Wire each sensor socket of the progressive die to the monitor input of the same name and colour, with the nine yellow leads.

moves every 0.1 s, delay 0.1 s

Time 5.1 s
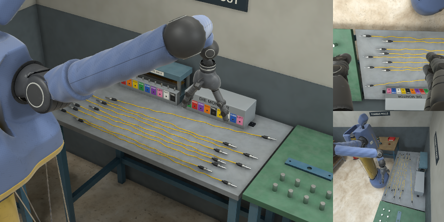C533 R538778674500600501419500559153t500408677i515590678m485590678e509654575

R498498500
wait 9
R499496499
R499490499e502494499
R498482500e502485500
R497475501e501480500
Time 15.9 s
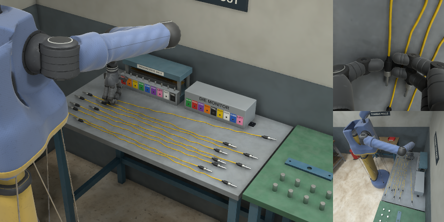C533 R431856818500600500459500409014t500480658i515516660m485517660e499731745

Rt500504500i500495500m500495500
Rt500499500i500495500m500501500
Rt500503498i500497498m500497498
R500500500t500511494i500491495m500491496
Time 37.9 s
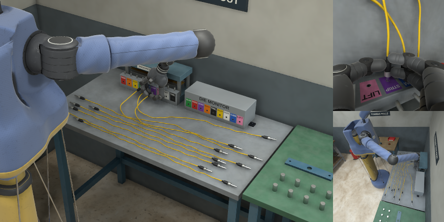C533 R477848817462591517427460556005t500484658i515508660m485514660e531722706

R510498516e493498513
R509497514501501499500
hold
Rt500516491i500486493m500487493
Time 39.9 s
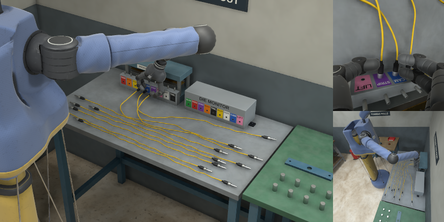C533 R473842816465592515419462545034t500472659i515526660m485530660e531717706

R445495483503465490500e479482538
R444497483503464490500e475482542
R444498483503464490500
R445499482503464490500
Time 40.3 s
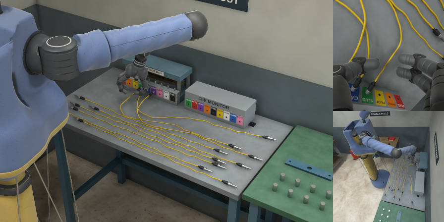C533 R450840809474597504403474497032t500472659i515526660m485526660e522707721

R445498482503464490500
R445500483502465490500e458485546
R447507483502466490500e454488546
R450514484503468491500e453498542
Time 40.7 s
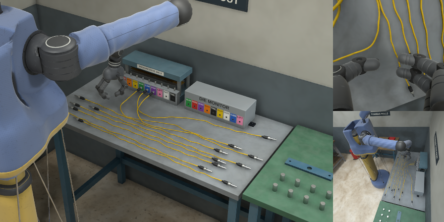C533 R424841800491600499421492440032t500472659i515526660m485526660e501699746

R463519488502476494500e463506531
R477521492501486496500e475513520
R490516496501494498500e489511509
R497509497e498508502
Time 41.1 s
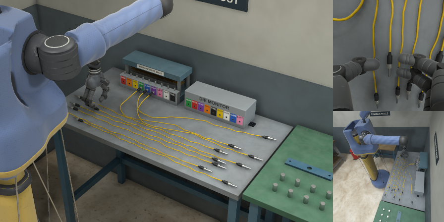C533 R411849796500600500442500419032t500472659i515526660m485526660e490701755

R499501500
hold
R498499500500500500500
hold
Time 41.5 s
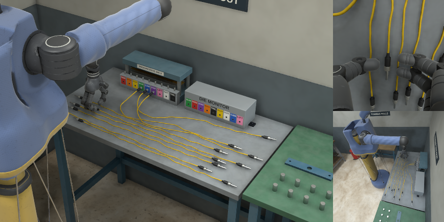C533 R410851796501600500443501418032t500472659i515526660m485526660e489703756

Rt500503500i500496500m500495500
R500503500500499500500t500504500i500495500
R500507500m500495500
R500509500499499500500t500503500i500495500m500495500
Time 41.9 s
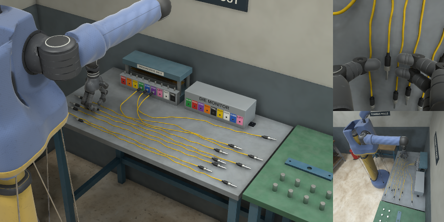C533 R410852796500600500444500417027t500474659i515524660m485523660e489704756

R499509500t500503500i500495500m500495500
R499507500t500503500i500495500m500495500
R499503499t500504500i500495501m500495500
R499500499t500504500i500495501m500495500
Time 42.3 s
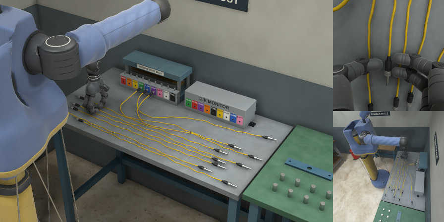C533 R410856796500600499444499417018t500478659i515518660m485518660e488707756

Rt500504500i500495500m500495500
Rt500504500i500494500m500495500
Rt500500499i500494500m500499500
Ri500498499
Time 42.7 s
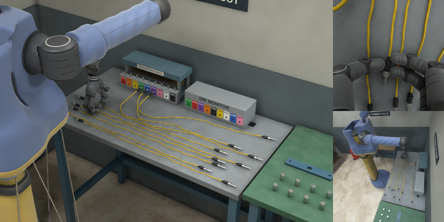C533 R410856796500600499444499417009t500482659i515513661m485514661e488707756

R499501500501500500500t500508496i500494497m500493497
Rt500515492i500489493m500487493
Rt500520489i500485491m500483491
R499498500t500518489
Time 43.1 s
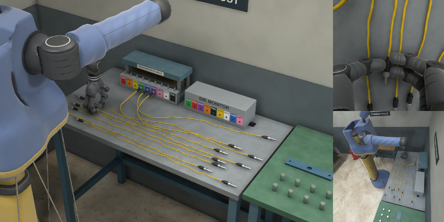C533 R410856796500600500445500417005t500484658i515510660m485513660e489707756

R499489500t500518489
R500479500i500484491m500483491
R504471501499503501500
R512468501499508502500t500518488e517482486
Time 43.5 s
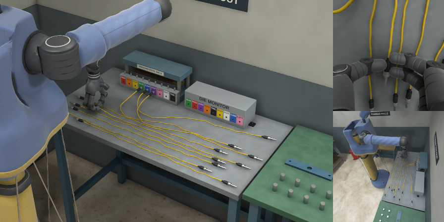C533 R411851796500600500444500417004t500485658i515510660m485512660e491702754

R529473504498518505500e532488473
R546481507496528508500e547498459
R558490508496534510500e553510449
R563497509496538511500e552517444
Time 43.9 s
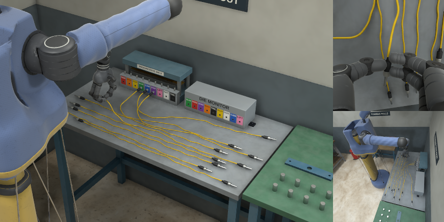C533 R423841798492600498425493434004t500485658i515510660m485512660e503699744

R564500509495539511500e546520445
R563500509495538511500e540522446
R562504508496538511500e535523448
R561511507496538510500e528525451
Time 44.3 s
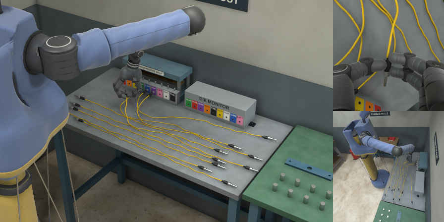C533 R451840802474597500404475487004t500485658i515510660m485512660e524706720

R558513507497536510500
R550513507497531508500
R533511503498520505500
R515505502500510503500
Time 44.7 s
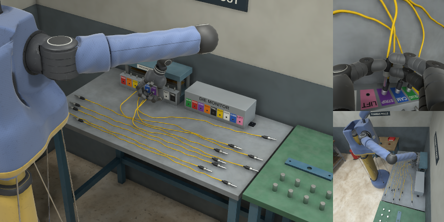C533 R476846805463592511416461538004t500485658i515510660m485512660e534716701

R504501501500505501500
hold
R498498500501500499500
R499498499
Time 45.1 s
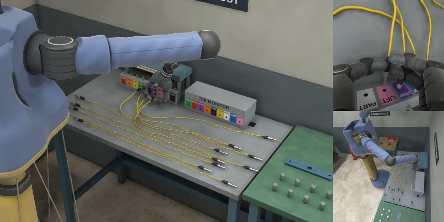C533 R481848806461591515422459547004t500485658i515510660m485512660e535719697

hold
R499499500
R500499502501499499500
R502499504502498498500
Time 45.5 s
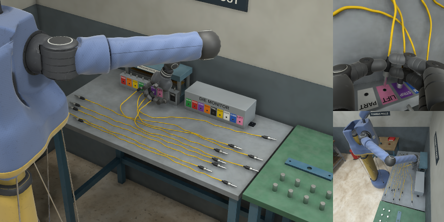C533 R481848806462591515421459546004t500485658i515509660m485512660e535719697

R503498505502499498500
R504498507
R505498509
R506499510e495498511
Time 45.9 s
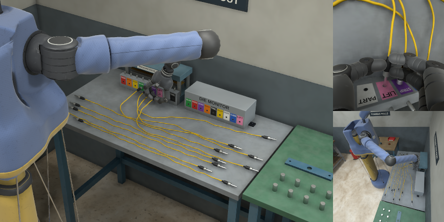C533 R483848809463591517420460545004t500485658i515509660m485512660e535719698

R506499511e495500510
R508498514501500500500e495502511
R510498515
R511497517
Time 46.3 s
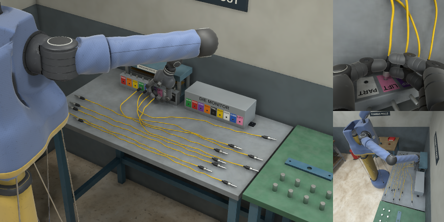C533 R486848813463591517420459544004t500485658i515509660m485512660e533719701

R507498512
R507498512501501499500
hold
hold
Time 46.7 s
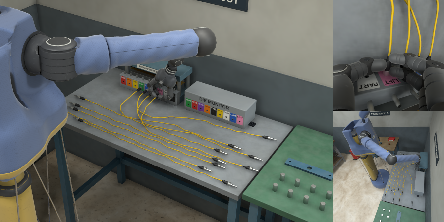C533 R487848814463591517420459544004t500485658i515510660m485512661e532719703

R504498508t500516489i500487491m500485491
R502498505t500505495i500498496m500496496
R501498503t500493501i500511500m500509499
R500497501t500488501i500515501m500513500
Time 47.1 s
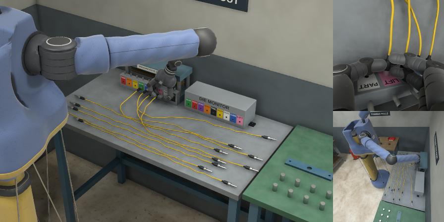C533 R487848814463591517420459545004t500485658i515510659m485513660e532719703

R498497500t500486502i500516501m500514500
R497494499i500509500m500513501
R499490497t500494501i500503500m500510501
R501487495t500498500
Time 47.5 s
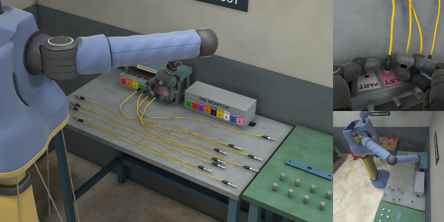C533 R487848815463591518420459544032t500472659i515526660m485526660e533719702

R499488495t500498501i500495499m500495499
R494490495500498500500t500503499i500499500m500496500
R481490493500494498500
R468489492501490497500e496489509
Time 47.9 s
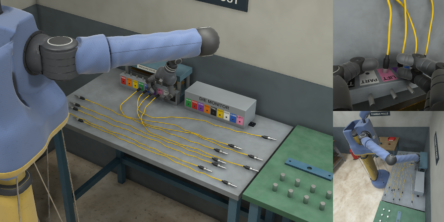C533 R487843813463591518420459544034t500469659i515524659m485527660e534716699

R453490491501485495500t500501500
R443492490501481494500
R439496489501479494500
R439498489502479494500i500501500e482493533
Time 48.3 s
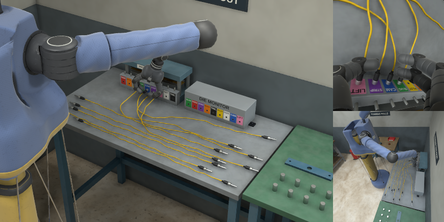C533 R468840809467594512410465524032t500472659i515525660m485526660e531712706

R438498490502479494500e478492538
R438498490502478494500e475494540
R437498489501478494500e470493543
R438498489501479493500e467494544
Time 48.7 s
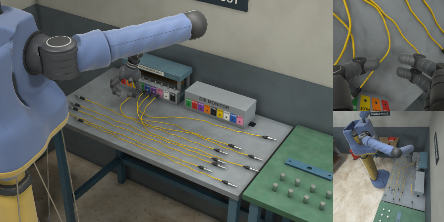C533 R441840804473596505404474492032t500472659i515526660m485526660e522708722

R438498490502479493500e463495544
R438499488502478494500e460494544
R438497489502479494500
R437500488501479494500
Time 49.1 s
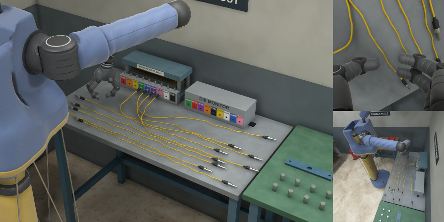C533 R415839800483599500409484460032t500472659i515526660m485526660e506704742

R437500489501479494500e444496543
R438500490502479494500
R441506489502479493500
R446512490502481494500
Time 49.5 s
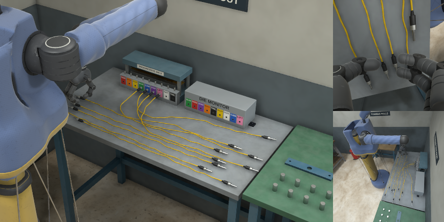C533 R387841795493600499426494433032t500472659i515526660m485526660e481702761

R458521491501486496500
R475522495501492498500e468515515
R489516497500496499500
R496509499
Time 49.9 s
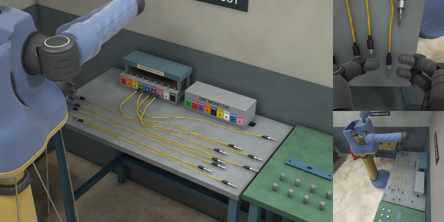C533 R370849792500600500442500419032t500472659i515526660m485526660e460707772

hold
hold
hold
R500504501501499500500t500505500i500495500m500495500
